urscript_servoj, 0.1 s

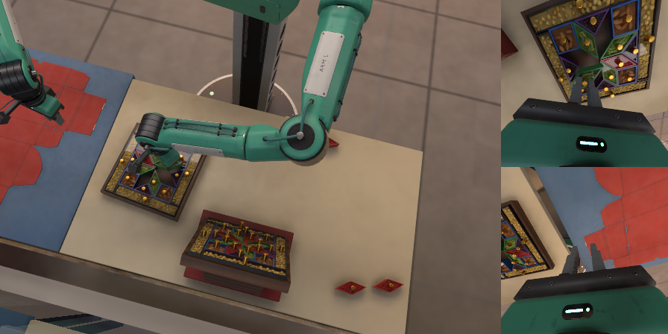R joints 83 66 -107 103 -98 68 -136, 531 -406 152, 0 0 -100, -8 -100 0, 24. L joints 74 7 -103 86 75 -74 57, 517 -69 99, 0 0 -100, -43 -90 0, 11. Torso joints 788. Base. Camera 806 247 1139, -33 -7 -94, -35 93 5
servoj([1.4566, 1.1445, -1.8738, 1.7921, -1.7150, 1.1809, -2.3800]) # right
rq_move(200) # right
servoj([1.2898, 0.1269, -1.8062, 1.5033, 1.3014, -1.2883, 0.9998]) # left
rq_move(230) # left
set_torso([0.788])
set_base([0.000, 0.000, 0.0000])

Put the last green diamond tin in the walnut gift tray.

servoj([1.2800, 0.1271, -1.8104, 1.4958, 1.2936, -1.2809, 0.9959]) # left
rq_move(255) # left
set_base([0.000, 0.000, 0.0003])
